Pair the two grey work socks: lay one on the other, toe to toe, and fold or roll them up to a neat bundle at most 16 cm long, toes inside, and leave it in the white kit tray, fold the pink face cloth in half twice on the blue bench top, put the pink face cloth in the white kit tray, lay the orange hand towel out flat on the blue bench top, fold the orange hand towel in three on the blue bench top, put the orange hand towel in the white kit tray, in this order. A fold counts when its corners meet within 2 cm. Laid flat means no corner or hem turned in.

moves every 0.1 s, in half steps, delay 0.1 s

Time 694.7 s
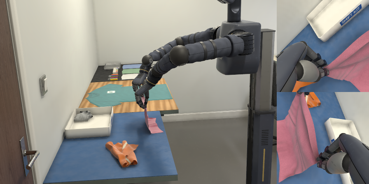C515 R495646759506600506435508424000t513540625i520550625m504549626r487547622l472548609e567575824 L497646702509600499599491492000t514460625i521449626m504452626r487453622l472451610e543564630

R453544500504500498500 L453544498499500497500
R453542500 L451540497
R452540499504500500500 L451540497501500498500
R452540499504500500500 L452540495501500498500
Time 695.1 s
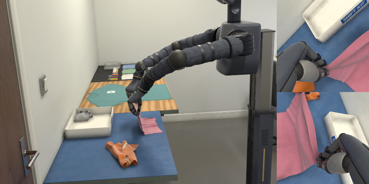C515 R486655759508599508436511424000t513540625i520550625m504549626r487547622l472548609e560581814 L487655702512599499599488492000t515460625i521449626m504452626r487453622l472451610e542570636

R451540501503500499500 L452540495499500497500
R455538502503500499500 L455538497
R461532503503500499500 L461532496500500500500
R477520503 L477518496500500500500
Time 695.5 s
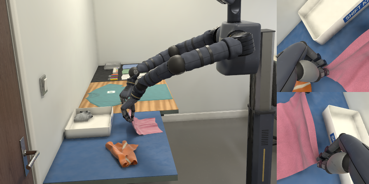C515 R476663759509599510436514424000t513540625i520550625m504549626r487547622l472548609e555586802 L478664702514599499599486492000t515460625i521449626m504452626r487453622l472451610e542577644

R492506502 L490504497
hold
hold
hold
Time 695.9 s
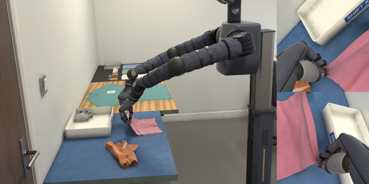C515 R475664759509599510436514424000t513540625i520550625m504549626r487547622l472548609e554587800 L477664702514599499599486492000t515460625i521448626m504452626r487453622l472451610e543578645

hold
R510488503497500505500e510488527 L513488498500498507500e497482485
R524478507492498509500 L530476501499496513500
R533472510488498512500 L540470503500496516500
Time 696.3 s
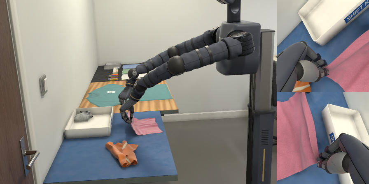C515 R477662759506600508436510424000t513540625i520550625m504549626r487547622l472548609e556585806 L480662702510600499599490494000t515460625i521449626m504452626r487453622l472451610e542575642

R539472509487496511500 L546472504501496519500
R541476510487496511500 L551478504501494519500
R542484508486494513500 L555486505502494517500e504496477
R546494508486494513500 L557494506502494517500e504502486
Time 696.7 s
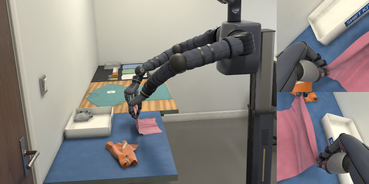C515 R486657760497600498439496421000t513540625i520550625m504549626r487547622l472548609e566585819 L490657703495600500600505497000t515460625i520449626m504452626r487453622l472451610e543573635

R548498509485494510500 L559500507500494516500
R545504510486494508500 L559508507498496515500
R541512510489496507500 L552514507499496513500
R537520508490498508500 L545520506500496512500
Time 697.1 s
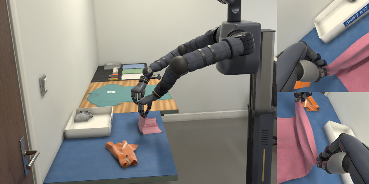C515 R496658762490599488442485420000t513540625i520550625m504549626r487547622l472548609e576587826 L502658705483599500599517501000t515460625i520449626m504452626r487453622l472451610e544577634

R534524506490498508500 L542524504501498510500e505526512
R534524506490496506500 L539526504499498509500
R529522506493496505500 L535522507499498509500
R518514506 L521514503
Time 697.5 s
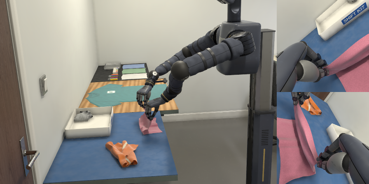C515 R503664763486597482445477420000t513540625i520550625m504548626r487547622l472548609e583592829 L511664706476597499597524503000t515460625i520449626m504452626r487453622l472451610e546583636

L507506500
hold
hold
hold
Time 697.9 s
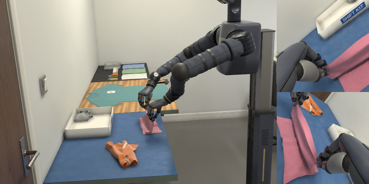C515 R504664763486597481445476420000t513540625i520550625m504548626r487547622l472548609e584592830 L511664706476597499597524503000t515460625i520449626m504452626r487453622l472451610e546584637

L500498500
R496498500 L496496500
R479490497505500496500e475486492 L480490498500500493500
R465484493510502492500 L465484496500500488500
R456482493511502490500 L456482495499500486500e491468495
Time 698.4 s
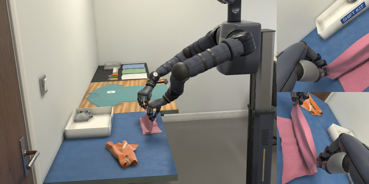C515 R501663763487598483445479419000t513540625i520550625m504548626r487547622l472548609e579589828 L509663706479598499598521503000t515460625i520449626m504452626r487453622l472451610e545582636

R453484493511500490500 L454482496500502484500e491468499
R454490496512500491500 L455486497500502484500e493472500
R458496496512500491500 L458490496500500484500
R461504496511500493500 L460494497501500487500
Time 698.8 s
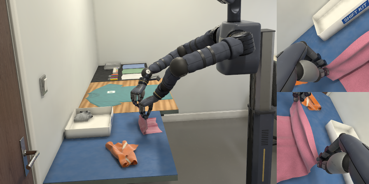C515 R491660762495600492443490418000t513540625i520550625m504549626r487547622l472548609e569587820 L499660705491600499600509502000t515460625i520449626m504452626r487453622l472451610e544576636

R467508497510500494500 L469498498502500489500
R488506500 L488498500
R512502503499500502500 L511496502500500504500
R533502508491500507500 L530498504498500511500
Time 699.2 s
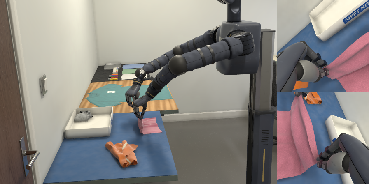C515 R486662761499600497443497418000t513540625i520550625m504549626r487547622l472548609e566588817 L494659705497600500600503503000t515460625i520449626m504452626r487453622l472451610e543575637

R543502506488500509500 L542502504499500513500e502508497
R546506508488500509500 L546508504501500514500e503512499
R547510507488500509500 L546512504500500516500
R544510507488500509500 L545512506498500515500
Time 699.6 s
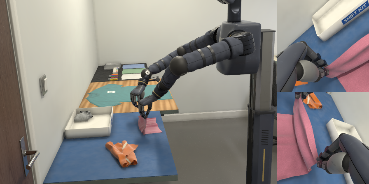C515 R495663763492599489444486418000t513540625i520550625m504548626r487547622l472548609e576590825 L503660706486599500599514503000t515460625i520449626m504452626r487453622l472451610e544578636

R538510506489502507500 L538510506500500512500
R520504505 L521506503500500507500
R506500501
hold
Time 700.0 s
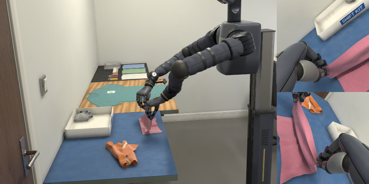C515 R501664764488598483444479420000t513540625i520550625m504548626r487547622l472548609e582591828 L509662707479598499598521503000t515460625i520449626m504452626r487453622l472451610e545581637

hold
hold
R502500501
R503500499
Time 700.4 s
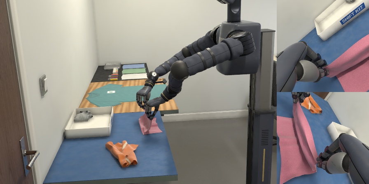C515 R501664763488598483444479420000t513540625i520550625m504548626r487547622l472548609e582591829 L509662707479598499598521502000t515460625i520449626m504452626r487453622l472451610e545581637

hold
hold
hold
hold
R514510504497498501500 L515512502500500507500
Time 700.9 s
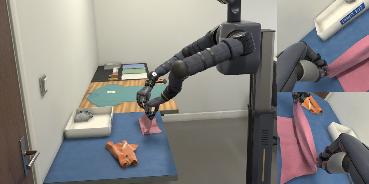C515 R501664763488598483444479420000t513540625i520550625m504548626r487547622l472548609e582591829 L509662707479598499598521502000t515460625i520449626m504452626r487453622l472451610e545581637

R526522506496498502500 L530526504500500512500
R533528508495500504500 L536532505500500516500
R531526507495500504500 L536530505500500516500
R527528505496498502500e521514503 L533532503501500514500e522550506
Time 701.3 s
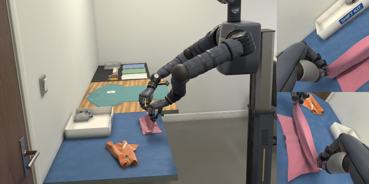C515 R507669764486597480445476420000t513540625i520550625m504548626r487547622l472548609e588595830 L515667708470595499595530502000t515460625i520449626m504452626r487453622l472451610e547589639

R521528503e516514500 L524532502500500512500e523550504
R517528503497500501500e515516497 L518532501500500512500e526548503
R517528503 L517530503500500512500e530548501
R517528503499500502500 L518530501498500511500e532550498
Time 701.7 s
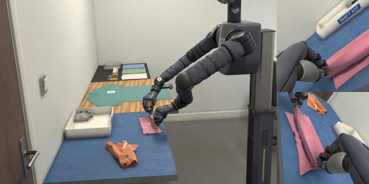C515 R511675765485596478446473420000t513540625i520550625m504548626r487547622l472548609e591598830 L520674708461592499592539502000t515460625i520449626m504452626r487453622l472451610e553600640

R515524502 L517528503499500509500e532546498
R509516501 L509518501
hold
hold
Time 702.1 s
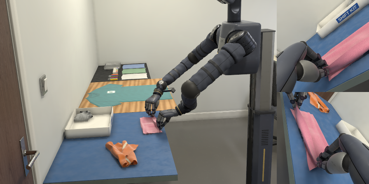C515 R514679765485596477446473420000t513540625i520550625m504548626r487547622l472548609e593600829 L522679709457590499590543502000t515460625i520449626m504452626r487453622l472451610e557606640

hold
hold
hold
R491480499501502498500 L489478498500502496500
R480460498504502498500 L477456496499502490500
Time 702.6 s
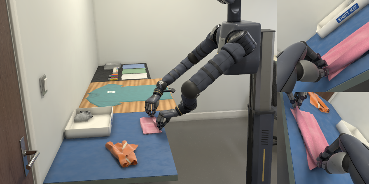C515 R514679765485596477446473421000t513540625i520550625m504548626r487547622l472548609e592599829 L522678709457590499590543502000t515460625i520449626m504452626r487453622l472451610e557605639

R473448495504502498500 L468442495499502486500
R471444494505502496500 L465436496501502482500e471444474
R470438496506502497500 L464432498501502482500
R470438499506504497500 L464432498498504483500
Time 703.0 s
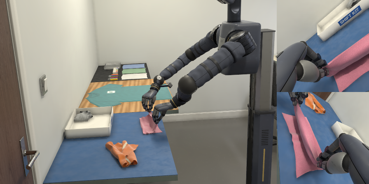C515 R508667765487597481444477421000t513540625i520550625m504548626r487547622l472548609e586590831 L515665708468595500595532501000t515460625i520449626m504452626r487453622l472451610e551594633

R470440496505504496500 L463434497498504483500
R468440495505502496500e472464500 L461432496500502484500e482444483
R464442495505502496500e470466496 L456434495501502487500e483444485
R456442495504504498500 L450438494500504488500e485448489
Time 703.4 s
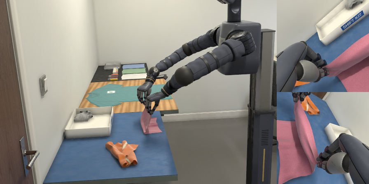C515 R501654764489598485441482421000t513540625i520550625m504548626r487547622l472548609e580583831 L507651708480598500598520499000t515460625i520449626m504452626r487453622l472451610e547582629

R452444495504504498500 L444442493500504493500e489454491
R450444494504504498500 L440442492500502496500e491460495
R448446493504504498500 L438442491500504496500e492462498
R448446493504504498500 L438444491499504497500e493458496
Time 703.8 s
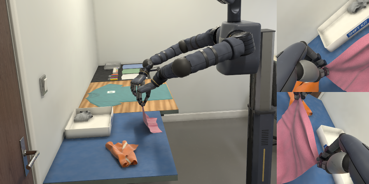C515 R490642763491599488439485422000t513540625i520550625m504548626r487547622l472548609e572578828 L495638706485599500599515496000t515460625i520449626m504452626r487453622l472451610e545573628

R448444493504504498500 L440444492499504497500
R448444493 L440444492499504497500
R448446493503504499500 L440444492499504497500
R449448496504504498500 L441446493
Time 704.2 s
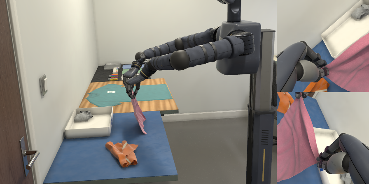C515 R479630761492599490436487424000t513540625i520550625m504548626r487547622l472548609e564574822 L481626704488599500599512493000t515460625i520449626m504452626r487453622l472451610e543565629

R453456498 L446454494501502498500
R457464498 L454464496e494476515
R460470497e472484469 L460470497
R465476500 L464474498
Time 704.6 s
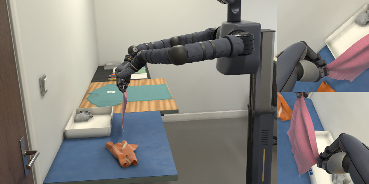C515 R469621760493599492435489425000t513540625i520550625m504548626r487547622l472548609e557570814 L470616704489599501599511491000t515460625i520449626m504452626r487453622l472451610e542560633

R479484500 L478484499
L494496499
R499498502
hold
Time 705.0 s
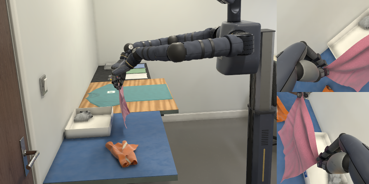C515 R465618760493599492435489424000t513540625i520550625m504548626r487547622l472548609e556569812 L466614703489599501599511491000t515460625i520449626m504452626r487453622l472451610e542559634

hold
hold
hold
hold
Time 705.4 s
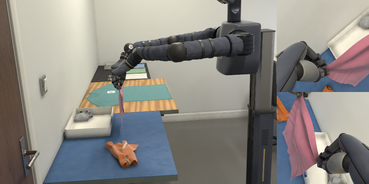C515 R465618761493599492435489425000t513540625i520550625m504548626r487547622l472548609e556569812 L466613703489599501599511492000t515460625i520448626m504452626r487453622l472451610e542559634

hold
hold
hold
hold
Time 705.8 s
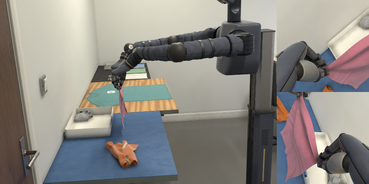C515 R465618761493599492435489425000t513540625i520550625m504548626r487547622l472548609e556569812 L466614703489599501599511492000t515460625i520448626m504452626r487453622l472451610e542559634

hold
hold
hold
hold
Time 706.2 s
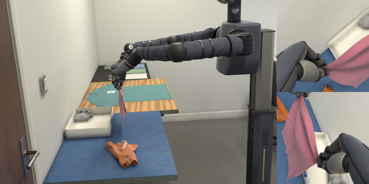C515 R465618761493599492435489425000t513540625i520550625m504548626r487547622l472548609e556569812 L466614703489599501599511492000t515460625i520448626m504452626r487453622l472451610e542559634

hold
hold
hold
hold
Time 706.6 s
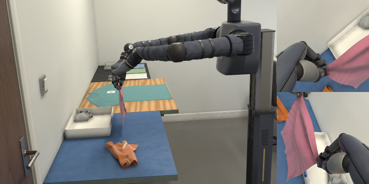C515 R465618761493599492435489425000t513540625i520550625m504548626r487547622l472548609e556569812 L466614703489599501599511492000t515460625i520448626m504452626r487453622l472451610e542559634

hold
R512516500 L513514498
R523532500503502499500 L524530498499500497500
R531540499 L531540499
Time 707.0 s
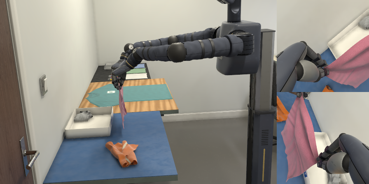C515 R466620761493599492435489425000t513540625i520550625m504548626r487547622l472548609e557571814 L468616703489599501599511492000t515460625i520448626m504452626r487453622l472451610e542561633

R533540499501500498500 L531540499499500497500
R539544500 L538544499
R543548502501500498500 L542546499
R546548501 L546548501
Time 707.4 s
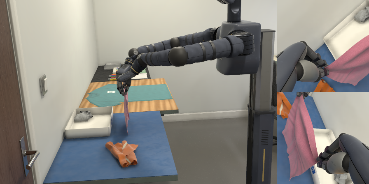C515 R474630760494600493435491425000t513540625i520550625m504548626r487547622l472548609e562574819 L475625703491600500599509492000t515460625i520448626m504452626r487453622l472451610e543566630

R546548501 L546546501
R546548501 L547546500e507520488
R546548501 L545546498e507518488
R545546503e524510519 L544546500
